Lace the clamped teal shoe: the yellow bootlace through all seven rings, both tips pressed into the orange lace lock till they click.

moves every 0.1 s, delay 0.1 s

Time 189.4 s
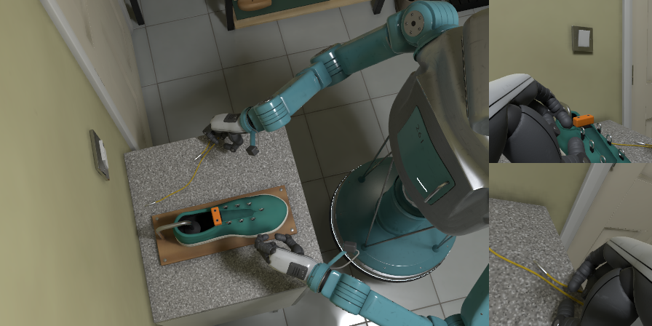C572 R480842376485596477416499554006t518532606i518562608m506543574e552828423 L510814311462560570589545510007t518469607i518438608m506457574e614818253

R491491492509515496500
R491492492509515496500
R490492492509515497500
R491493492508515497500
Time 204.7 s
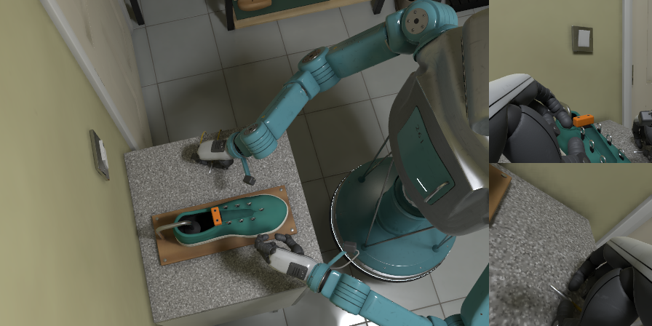C572 R474851366490599497403491523006t518532606i518563608m507544574e545822420 L510814311462560570589545510007t518469607i518438608m506457574e614818253

R500503500
R500504500
R500500500
Rt500499501
hold
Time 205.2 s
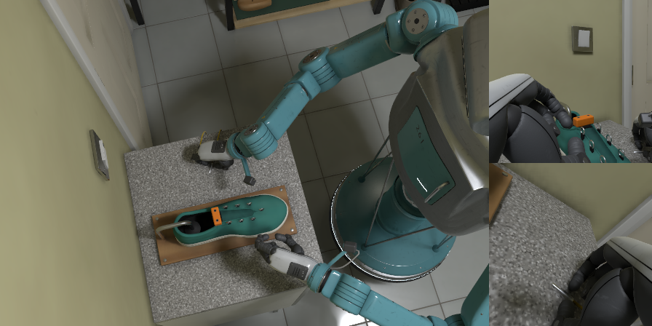C572 R474852366490599497403491523006t518532606i518563608m507544574e545822420 L510814311462560570589545510007t518469607i518438608m506457574e614818253

hold
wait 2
R500502500t500505500i500495500
R500504500
Ri500495500
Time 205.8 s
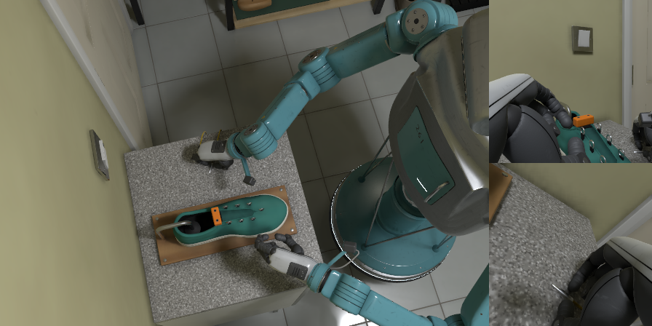C572 R474852366490599496403491522001t517535606i518559608m507544574e545822420 L510814311462560570589545510007t518469607i518438608m506457574e614818253

Ri500495500
Ri500495500
Rt500501501i501495500
Rt500502501i500496500
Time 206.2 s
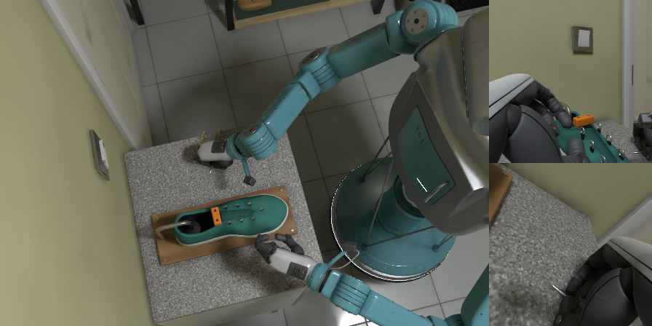C572 R474852366490599496403491523000t517537606i519554608m507543574e545822420 L510814311462560570589545510007t518469607i518438608m506457574e614818253

Rt500499500i500499499
Rt501501499i501497498m500500498
Rm500500497
Rt501503499i501496498m500500497
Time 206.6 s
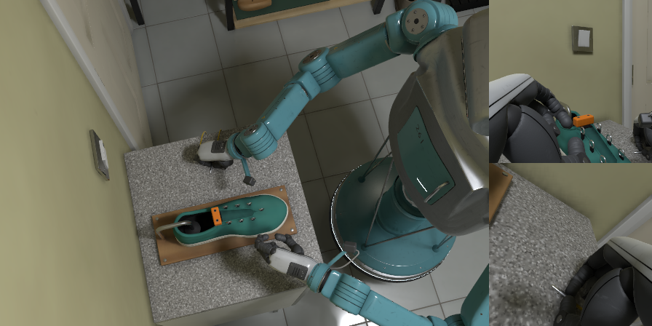C572 R474852366490599497403491523000t518537605i519553608m507544572e545822420 L510814311462560570589545510007t518469607i518438608m506457574e614818253

Rm500500497
R500502500m500500497
R500498500
R500491500m499500500 Lt499497500i500503500
R502479499500499501500t500503499m500500501 L500500501t500498499i500502499
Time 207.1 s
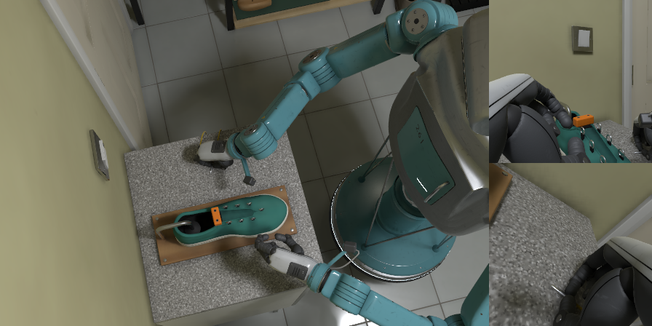C572 R474851366490599497403491522000t518537606i519553608m507544569e545822420 L510814311462560570589545510007t518469607i518438608m506457574e614818253

R504469497500498503500i500496498 L500500502t500492497i501507497m500500498
R511462491500495507500t500505498i500495498 L499502505t500499500i500501500m500500501
R518460484500492510500 L498504508t500495498i501505498m500500499
R522463480500490513500t501506497i502494496m500500499 L497504511t500502502i500499502m500500501
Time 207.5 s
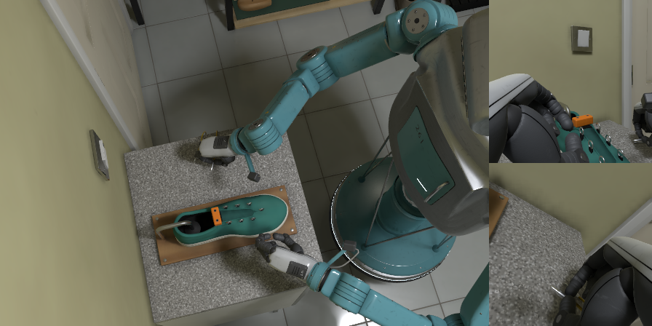C572 R477838363483599496403484517000t518537606i519553608m507544570e544821420 L510815313462560570589545510000t518464605i519442606m506457574e613819254

R523468479499489514500t501507497i502493496e501500505 L497504511t500500499i500502500
R524477479499488514500e502502506 L497505511t499502502i499498502
R525484479499488514500t501508496i500492495m500500499 L497506511500500501500t500501501
R526493479500489514500 L497507510t500501501
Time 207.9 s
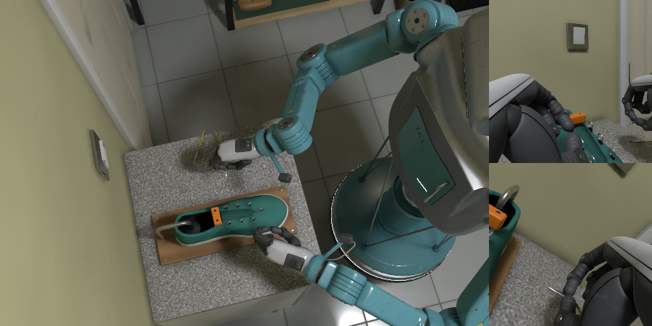C572 R486825354465593491406465502000t517537606i521553608m507544569e545822422 L509817317462560570589545510000t518464606i518442608m506457574e612822258

R527499478500489514500t501509495i500491494m500500499 L498507509
R528504477499489514500 L498508508
R527506478499489513500t502511494i502490494m500500499 L498510509
R524508480499490512500e509507504 L497512510
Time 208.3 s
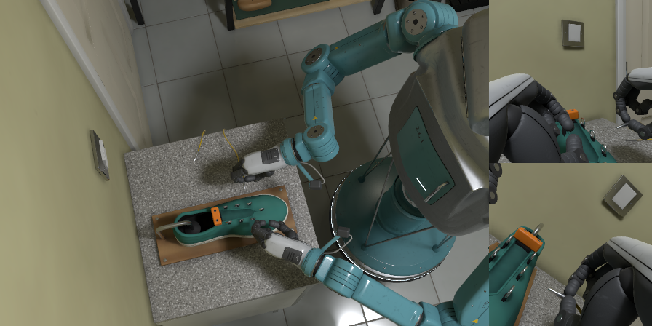C572 R497825345448584483416446488000t517537606i520552608m507544568e550826424 L508820321461559571588546510000t518465606i518442608m506457574e611824261

R519509482499492510500t502512493i502489493m500501499e507505503 L497514511
R511512488 L497514510
R505513494 L497513509
R501511498500499500500t502513492i502488492m500500499 L498509507
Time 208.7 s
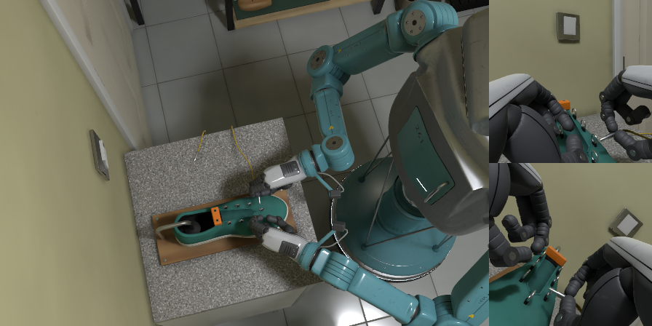C572 R503829338441577478425437481000t518538606i520552608m507544567e553829424 L506826325461559571588546510001t518465606i518442608m506457574e610827265

R500508500 L499507505
Rt502514491i502487491m500500498
R500502500
Rt502515490i503486490
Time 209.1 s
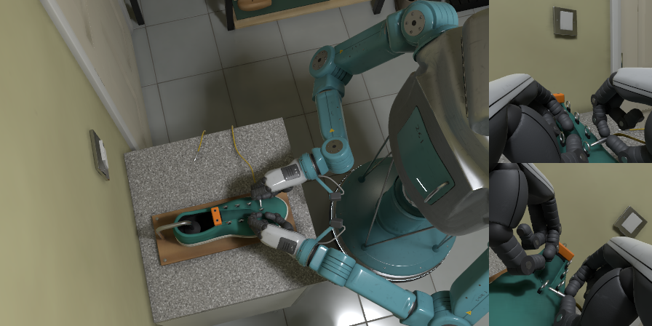C572 R504831338441577477425437481000t518538606i519552608m507544565e554829425 L506828327461559570588546510001t518465606i518442608m506457574e610827266

hold
Rt502516489i503485489m500500499
hold
Rt503517489i504484489
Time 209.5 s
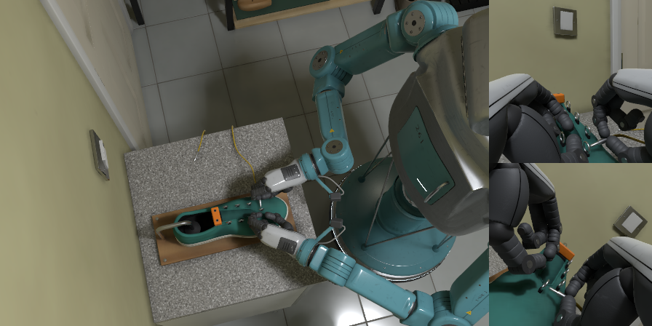C572 R504832338441578477425437481000t518538606i519552608m507545564e554829425 L506828327461559570588546510001t518465606i518442608m506457574e610827266

hold
hold
hold
hold
